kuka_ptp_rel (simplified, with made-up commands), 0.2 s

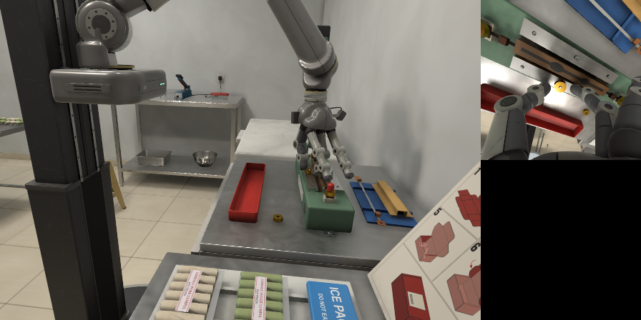R joints -19 48 -23 102 16 39 37, 613 5 95, 2 -4 -100, 43 -90 5, 36, tips 0 -32 176, 30 125 157, 0 28 178, -30 124 157. Torso joints 944. Base. Camera 499 -794 366, -9 94 -32, 99 11 3

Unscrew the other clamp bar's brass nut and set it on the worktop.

PTP_REL {A1 -0.14, A2 -0.15, A3 -0.13, A4 -0.04, A5 -0.16, A6 0.26, A7 0.06}
GRIP(34.0)
SET_thumb({thumb_x 0.0, thumb_y 6.0, thumb_z -0.3})
SET_index({index_x 0.0, index_y -0.9, index_z 0.8})
